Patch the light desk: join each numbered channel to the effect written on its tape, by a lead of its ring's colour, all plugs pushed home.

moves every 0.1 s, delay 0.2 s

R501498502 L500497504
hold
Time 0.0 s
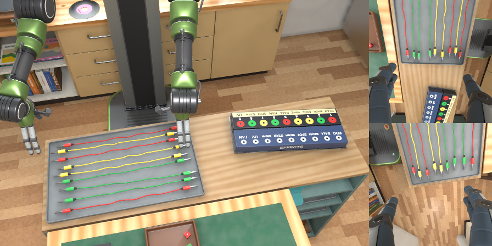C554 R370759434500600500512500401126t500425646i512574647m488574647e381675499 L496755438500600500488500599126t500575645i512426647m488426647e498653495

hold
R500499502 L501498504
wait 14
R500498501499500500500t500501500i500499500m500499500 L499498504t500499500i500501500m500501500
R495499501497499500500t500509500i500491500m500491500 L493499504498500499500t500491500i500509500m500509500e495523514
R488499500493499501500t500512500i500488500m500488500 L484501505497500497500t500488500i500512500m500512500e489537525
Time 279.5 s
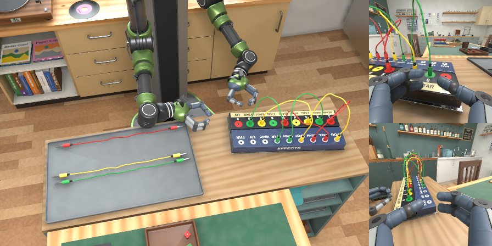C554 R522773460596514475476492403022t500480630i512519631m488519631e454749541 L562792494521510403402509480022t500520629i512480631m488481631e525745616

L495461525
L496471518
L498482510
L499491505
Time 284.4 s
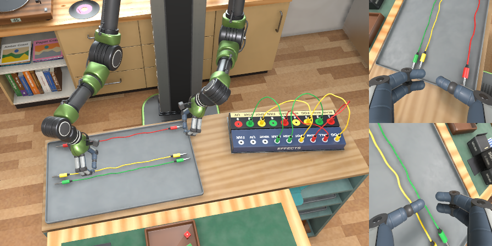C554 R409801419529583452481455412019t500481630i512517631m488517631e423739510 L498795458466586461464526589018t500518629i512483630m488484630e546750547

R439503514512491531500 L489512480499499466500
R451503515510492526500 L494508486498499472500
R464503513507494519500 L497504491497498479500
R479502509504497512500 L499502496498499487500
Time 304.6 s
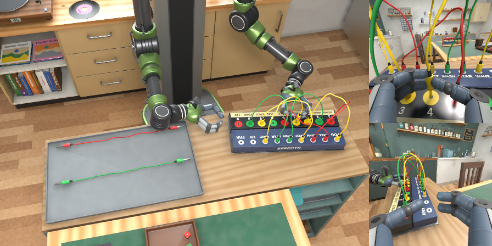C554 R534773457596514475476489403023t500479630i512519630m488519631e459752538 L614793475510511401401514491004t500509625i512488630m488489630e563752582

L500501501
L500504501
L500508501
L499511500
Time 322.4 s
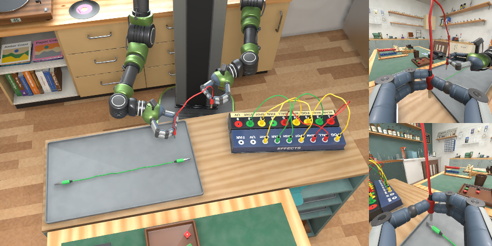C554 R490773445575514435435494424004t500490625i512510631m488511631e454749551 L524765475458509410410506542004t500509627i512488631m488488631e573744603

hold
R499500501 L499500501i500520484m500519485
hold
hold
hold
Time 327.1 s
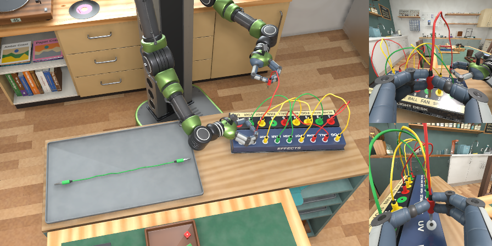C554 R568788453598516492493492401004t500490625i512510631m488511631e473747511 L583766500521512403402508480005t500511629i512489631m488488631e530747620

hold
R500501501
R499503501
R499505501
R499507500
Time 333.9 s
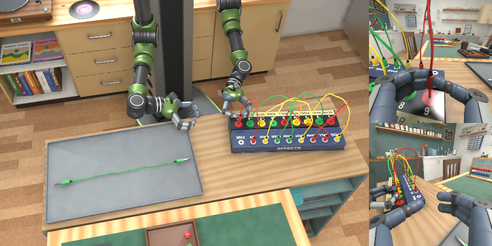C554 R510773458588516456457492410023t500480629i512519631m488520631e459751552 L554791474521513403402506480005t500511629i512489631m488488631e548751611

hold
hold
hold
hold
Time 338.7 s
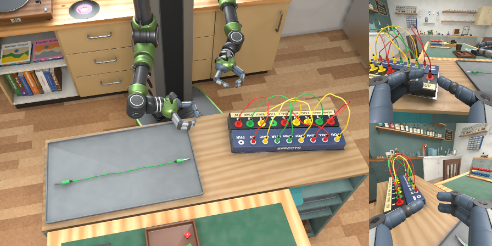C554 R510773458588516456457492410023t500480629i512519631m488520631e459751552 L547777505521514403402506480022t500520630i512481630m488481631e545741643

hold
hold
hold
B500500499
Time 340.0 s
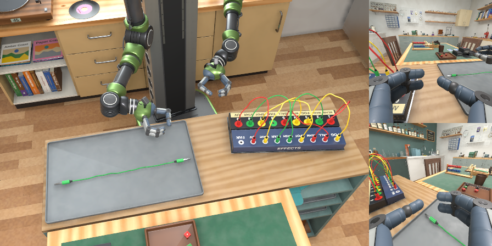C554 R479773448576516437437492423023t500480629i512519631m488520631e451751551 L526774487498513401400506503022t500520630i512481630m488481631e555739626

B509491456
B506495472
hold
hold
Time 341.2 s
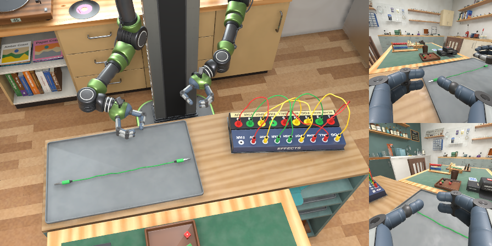C554 R456774444565517426426491433023t500480629i512519630m488520631e444751551 L509773476481514403402506520022t500520630i512481630m488481631e560739606

R461530451503495524500t500500501i500499500m500499500 L485471475503523488500t500494497i500505498m500505498
R455533445504494528500t500503499i500497499m500498499 L484471472505525485500t500500501i500500501m500500501
R450534444505493531500t500499502i500500501m500501501 L484474470507526481500m500499501
R447533445505492533500t500499501 L485480470509526478500
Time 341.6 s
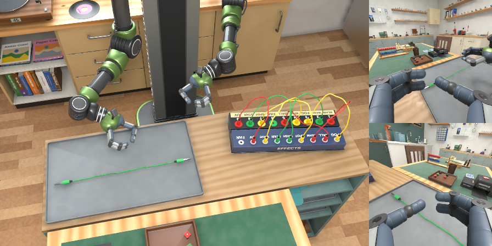C554 R447781433563530429432478430017t500483628i512517630m488516630e439752540 L504766471464517408409514538013t500515627i512485629m488485629e552742601

R444529448506491535500m500501501 L485489469511525475500
R442526452506491535500 L485499469512523472500
R441521459507490535500 L485511469513520469500
R440517466507490535500 L486522470514517467500
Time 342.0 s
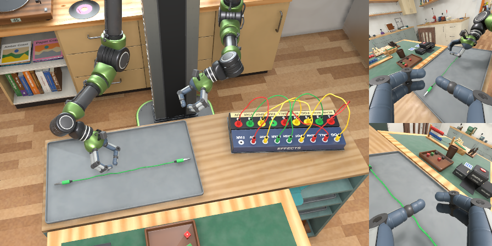C554 R431792416555554436449461423018t500482629i512516631m488517631e429749519 L499761461447534423427528563017t500518630i512483631m488484630e548749582

R441512475508490535500 L488534472514514465500
R442509483509490534500 L489543474514510464500
R444506493510490533500 L492550476513507463500
R447504501510490532500 L494554478512503462500
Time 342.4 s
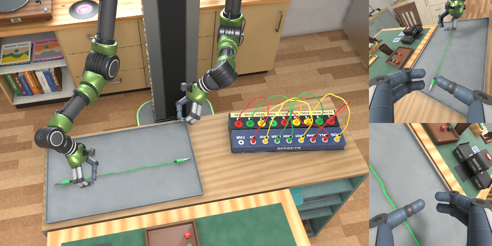C554 R412799406538575446473453416018t500482629i512516631m488517631e421743502 L494769452451562439452539579017t500518630i512483631m488483630e546752556

R451503511510490532500 L497555481510500462500
R455503518511490531500 L500554483509497461500
R460504524511490529500 L502550485507495463500
R464505527511492526500 L504545487506493465500
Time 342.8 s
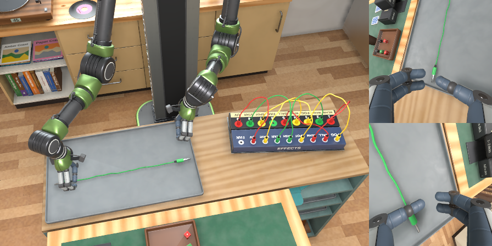C554 R395801406515589457498457410018t500482629i512516631m488517631e419738494 L493786445478584450471543585017t500518630i512483631m488483630e539749539

R472504524509493521500 L504535490504494471500
R480502519507495516500 L503524494502495479500
R489501512504497510500 L502513497501497487500
R495500507 L502506499
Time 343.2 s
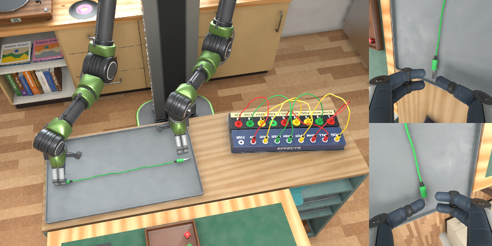C554 R383803413495594468516469406018t500482629i512516631m488517631e421739495 L495800441513589456482546587017t500518630i512483631m488483630e531745529

hold
hold
hold
hold
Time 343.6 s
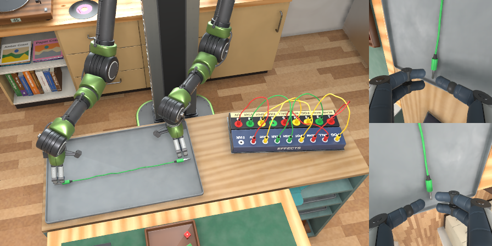C554 R381803415489595470520472406018t500482629i512516631m488517631e422740496 L495803440521588457484547587017t500518630i512483631m488483630e528743525

hold
hold
R501498502 L501499501
hold
hold
R501499501
R501499501
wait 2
R503502500501500501500 L500503499503500501500
R505505500 L498506498507499502500
R508510498503500501500 L496511495512499503500
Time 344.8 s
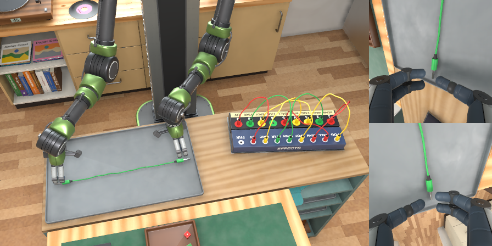C554 R381803415489595470520473406018t500482629i512516631m488517631e422740496 L495803440521588457484547587017t500518630i512483631m488483630e528743525

R510514498504500501500 L494515493516499503500
R511516497505500501500 L494517491519499503500
R511516497507500501500 L494517491520499504500
R509515497510500502500 L496516493520499504500
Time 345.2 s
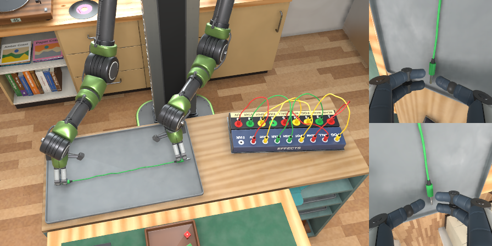C554 R383806415488596473520476405018t500482629i512516631m488517631e422739495 L494806439519593468482535592017t500518630i512483631m488483630e525740519

R506514498513500503500 L498514496519499504500
R504511498513500503500 L500511498516500504500
R502508500511500503500 L501507501513500503500
L502503503
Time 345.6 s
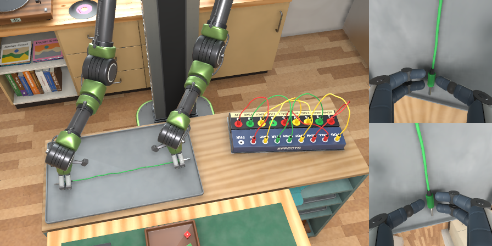C554 R386812414486598483521486403018t500482629i512516631m488517631e422736488 L492812436515598488480515597017t500518630i512483631m488483630e521728503

R501501502504500501500
hold
L502500504501500500500t500502501
Rt500499501
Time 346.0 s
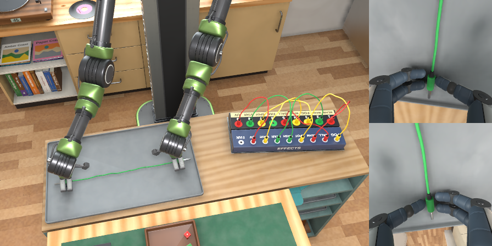C554 R386813414484598491521494402017t500483629i512516631m488517631e421730481 L492813436513599497480506598016t500517629i512483631m488483630e517713490

Ri500501500
Lt500503501
Rt500499502 Lt500503502
Rt500498502
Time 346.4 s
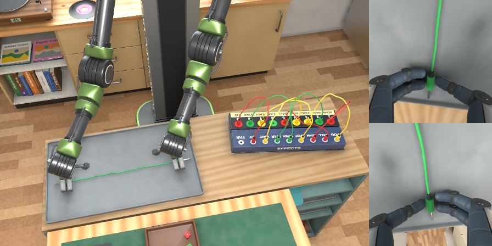C554 R386813414484598492521495402017t500483629i512517631m488517631e421730480 L492813436513599498480505598017t500517629i512483631m488483630e516711488

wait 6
Rt500504501i500495500m500495500 L503501503t500496501i500505500m500505500e500497498
R501501501t500505500 Le499495497
Ri500495500m500495500 L504501503t500495500i500505500e501501501
R502502500t500505500i500495500m500495500 Lt500495500i500505500m500505500e504510506
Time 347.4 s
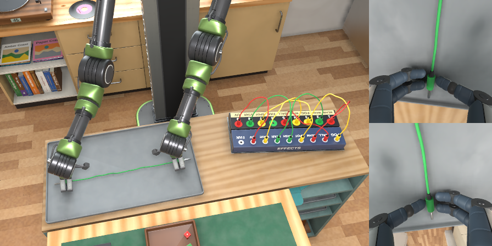C554 R386813414484598492521495402017t500483629i512517631m488516631e421730480 L492813436513599498480505598017t500518629i512484631m488484630e516710488

Rt500501500i500499500m500499500 L504502502t500499500i500505500m500500501e503508505
R502502500t500508495i500494496m500494496 L503502503t500497498i500503498m500503498e501501500
Rt500516488i500488492m500488492 Lt500488492i500509494m500509494e499496497
R501502501t500521483i500483489m500483489 Lt500481486i500514490m500515490
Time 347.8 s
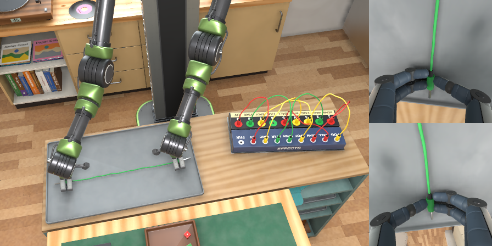C554 R386813414484598492521495402009t500486630i512512631m488512631e421730480 L492813437513599498480505598008t500514629i512489631m488488631e517711489

Rt500519486i500484491m500484490 Lt500480484i500516489m500516490
Rt500517488m500483490 Lt500482486i500516490
Rt500515491i500484491
Rt500516489m500484490 Lt500484489
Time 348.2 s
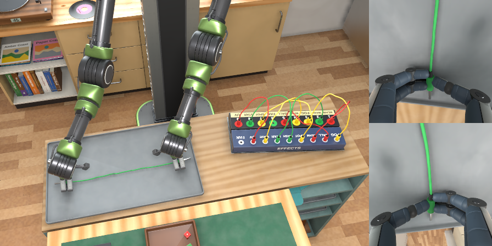C554 R386814414484598492521495402004t500490625i512511629m488511630e421730480 L493814437513599498480505598004t500511626i512489630m488489630e516710488

hold
hold
R501498502498500500500 L501498502498500500500e504519513
R502494502497500499500 L500494502497500500500e509535526
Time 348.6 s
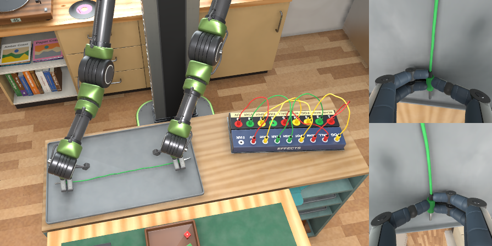C554 R386814414484598492521495402004t500490625i512512630m488511630e421730480 L493814436513599498480505598004t500510625i512489630m488489630e516710488

R505487501494500498500 L499487501494499500500e513548537
R510481498491500496500t500514491i500486492m500486491 L500480500492498501500e514547538
R521478491488500493500t500511494i500488494m500488493 L503474493491494504500
R533479482486500489500 L507471486491490509500
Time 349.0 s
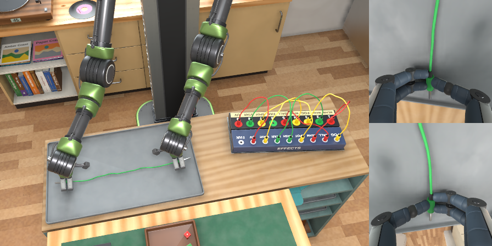C554 R387812413485598488521491403004t500490625i512512630m488511630e422731483 L492812436513599494480508598004t500510625i512489630m488489630e519718494

R548482472486501485500 L513468476492485515500
R559485464487501481500 L518466471493481520500
R568485462488501478500 L523463470493479523500
R572484464489501476500t500513492i500487492m500487492 L528458473492478525500
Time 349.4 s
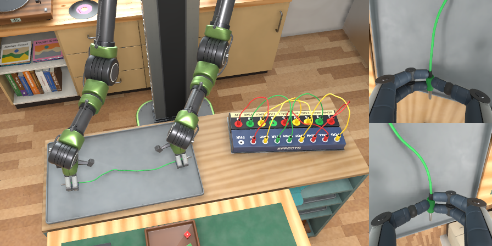C554 R397806408496597475518476405004t500490626i512512631m488511631e424736488 L494804431505599486468514594004t500510625i512489630m488489630e524728502

R576483471490502475500t500515490i500485491m500485491 L532452481491479525500
R578481478491502474500t500517488i500483489m500483489 L537446488490480524500
R579479486492502474500 L541441497488480523500
R579478493493501474500 L545438503487481522500
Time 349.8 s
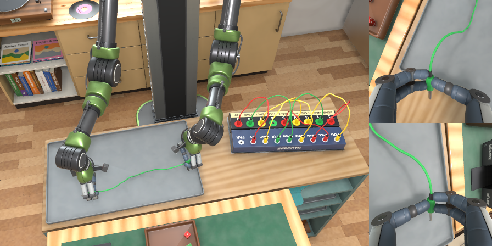C554 R419802396519591464509462408004t500490626i512512631m488511631e427734485 L502791422484596477445510583004t500510625i512489630m488489630e535733505

R578477500495500474500 L548436511486481521500
R576477507496500474500 L550434517485482519500
R573477513498500474500 L552435522484483517500
R570476518499500475500 L553437527483483516500
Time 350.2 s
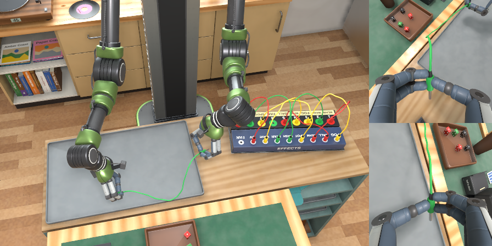C554 R444795393541581458497455411004t500491626i512512630m488511631e431736487 L515772422469586460427506568004t500510625i512489630m488489630e545741516

R568475524500499475500 L554440531483484514500
R566474528501499476500 L556444535482484513500
R564473532502498476500 L557448539481484512500
R563471536503497475500 L558453543480484511500
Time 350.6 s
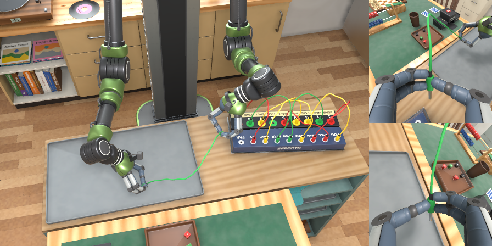C554 R466788398560567457485456411004t500491626i512512630m488511631e435739492 L531753430465572440416503553004t500510625i512489630m488489630e551747530

R562469540504497475500 L558460547479484510500
R561467544505496475500 L559466550478484508500
R559464547507496476500 L558473553478484506500
R557463549507495476500 L558480555478485505500
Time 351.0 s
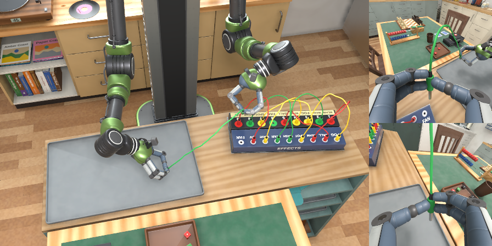C554 R486779409576551460477464410004t500491626i512512630m488511631e438744501 L549738442469553421408502538004t500510625i512489630m488489630e552750546

R555461551508494477500 L556487557479485504500
R553461552509494477500 L554493558479486503500
R550461551509493479500 L551497557480486502500
R546463549509494480500 L547500553481487500500
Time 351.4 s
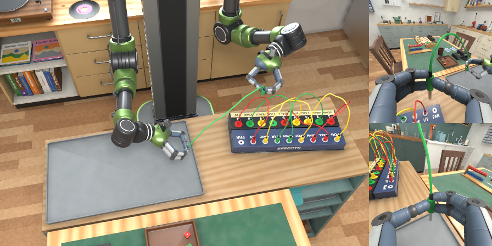C554 R504767424588534467474478406004t500491626i512512630m488511631e441747510 L567731458480532407403504522004t500510625i512489630m488489630e545752562

R537469540507494484500 L539502544485489500500
R527477531505496488500 L529503533489492499500
R516485519503497492500 L517502520493495500500
Rt500516489i500484490m500484490
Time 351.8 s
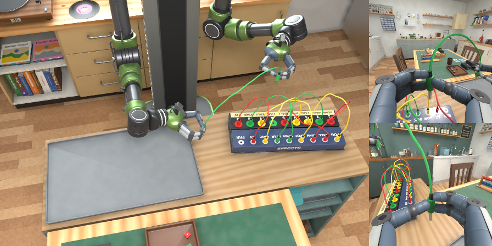C554 R518756438595518475477491403004t500491626i512512630m488511631e442749518 L581730474492514401401505509004t500510625i512489630m488489630e533750568

Rt500513492i500487492m500487492 L503501504
Rt500511493i500488493m500488493
hold
hold
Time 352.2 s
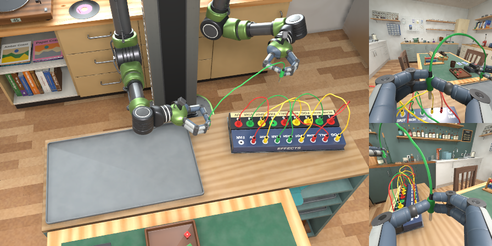C554 R521753441596514477478494403004t500491626i512512631m488511631e442750521 L584731477495509401400506506004t500510625i512489630m488489630e530750568

hold
hold
R499500501
R498500501
hold
L499499502
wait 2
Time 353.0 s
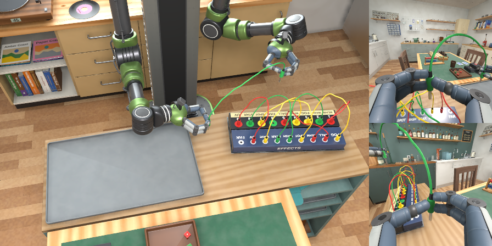C554 R521754442596514477478494403004t500490626i512512631m488511631e442750521 L584731477495509401400506505004t500510625i512489630m488489630e530750568

L499500501
hold
B498499505
B492494519
B484488537
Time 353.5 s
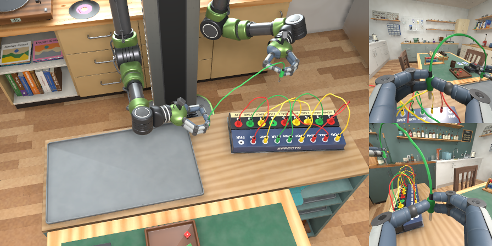C554 R521754442596514477478494403004t500490626i512512631m488511631e442750521 L584731477495509401400506505004t500510625i512489630m488489630e530750568

B479483548
B479483547
B484488535
R500501498 L500500498
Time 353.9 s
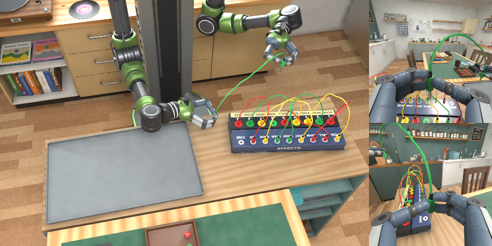C554 R528754451598514488489494401004t500490626i512512631m488511631e442750522 L587731493506509401400506495004t500510625i512489630m488489630e525750576

hold
hold
hold
hold
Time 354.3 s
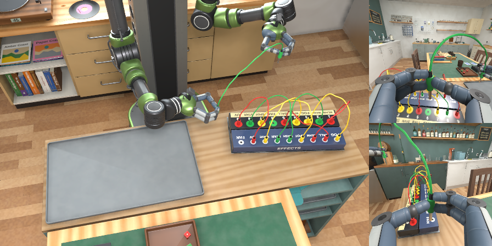C554 R530754455599514492493494400004t500490626i512512631m488511631e441750522 L587731500510509401401506490004t500510625i512489630m488489630e521750582

hold
hold
hold
hold
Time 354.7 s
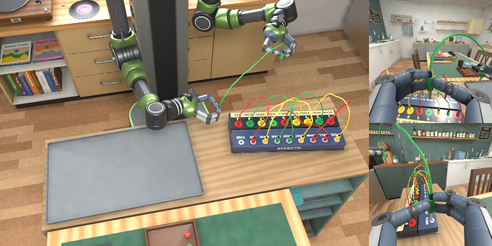C554 R530753455599514492493494400004t500490626i512512631m488511631e441750522 L587731500510509401401506491004t500510625i512489630m488489630e521750582

hold
hold
hold
R500506501 L499504501
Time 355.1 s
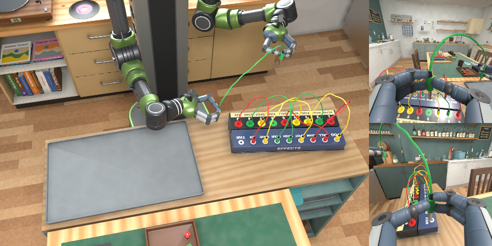C554 R530754455599514492493494400004t500490626i512512631m488511631e441750522 L588731499510509401401506491004t500510625i512489630m488489630e521750582

R502515501499500500500 L499511501
R506531500498500500500 L500522500
R510543500497500500500 L500532500501500499500
R515552500496499500500 L499541501
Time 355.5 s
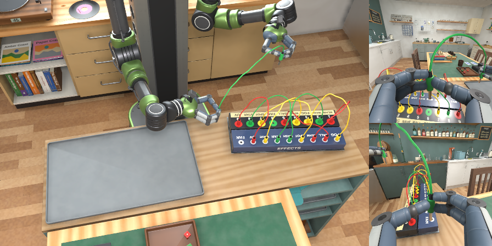C554 R531756455599514492493494400004t500490626i512512631m488511631e441750522 L587733500510509401401506491004t500510625i512489630m488489630e521750582

R521554500496499500500 L499547501502500499500
R532547499t500513492i500487492m500487492 L499550501502500499500
R541539498498500501500t500514491i500485491m500485491 L499551501
R547530498498500501500t500516489i500484490m500484490 L499549501502500499500
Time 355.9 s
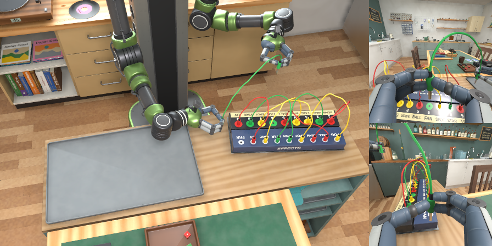C554 R536771455599513492493490401004t500490626i512512631m488511631e443749519 L588745500510510401401507491004t500510625i512489630m488489630e518749583

R547525498t500517488i500483489m500483489 L499546501
R539522499 L499537501502500499500
R529521499 L499527501
R518518500 L499516501
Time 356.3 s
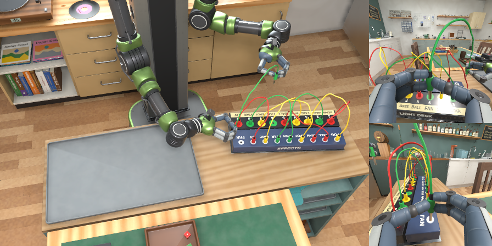C554 R549781454599513492494488401004t500491626i512512631m488512631e450747512 L588760499510511401401508491004t500510625i512489630m488489630e517749583

R510514500
R505508500t500514491i500485491m500485491
Rt500511494i500488493m500487493
Rt500511493
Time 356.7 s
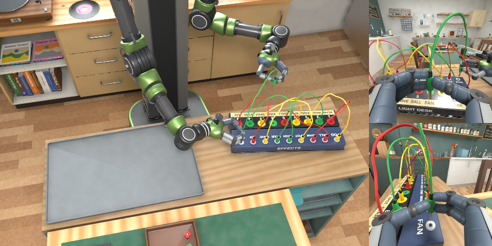C554 R556787453599513492494488401004t500491626i512512631m488512631e455744507 L588766500510512401401509491004t500510625i512489630m488489630e518749583

hold
hold
R499501501
R499502500
R498505500500500501500
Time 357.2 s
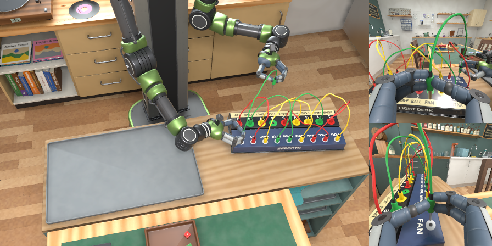C554 R556788453599514492494488401004t500490626i512512631m488511631e456743506 L588766500510513401401509491004t500510625i512489630m488489630e518749583

R498507500
R498508500
R499508501500500501500
R499507501
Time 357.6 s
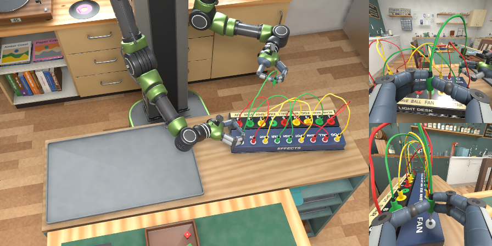C554 R556789453599514492494488401004t500490626i512512631m488511631e456743505 L588766500510513401401509491004t500510625i512489630m488489630e518749583

R499505501
hold
hold
hold
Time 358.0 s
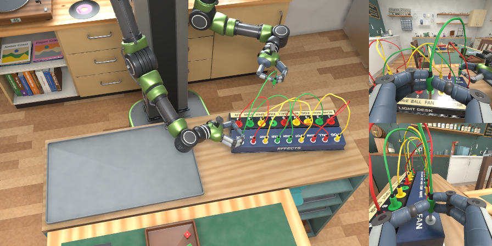C554 R556792453599515492494488401004t500490626i512512631m488511631e457742504 L588766500510513401401509491004t500510625i512489630m488489630e518749583

hold
R500501500
R500504500
R500507501
R499510501
